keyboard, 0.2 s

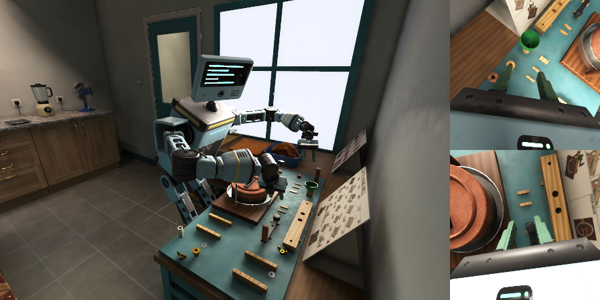R 238 515 787, 34 88 34, 84 -12 -53, 38. L 501 474 1111, -7 77 -63, -99 0 10, 50. Base. Camera 651, 0 35 94, 100 -1 0

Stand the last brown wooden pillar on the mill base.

L> d41 f14 w2 k1 q2
